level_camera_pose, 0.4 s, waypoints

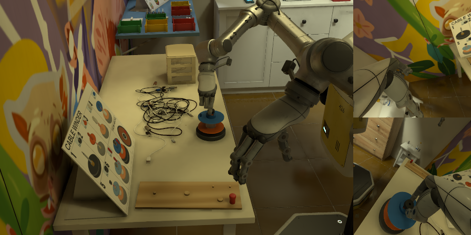R 106 728 1299, 0 100 1, -13 1 -99, 11, tips 15 30 134, 17 66 135, 7 49 67, -12 46 60. L 154 470 616, 0 100 0, 90 0 43, 104, tips 9 10 133, 25 -112 135, 6 -113 135, -11 -113 131. Base. Camera 838, -2 50 86, 100 3 0
R526682575500600501487501401011t500500500i500500500m500500500r500500500 L539618404500600500590500543104t500500500i500500500m500500500r500500500 B500500500

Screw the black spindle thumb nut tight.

R528682575500600500431500427000t501512498i501492498 L539617404499600500590500543104
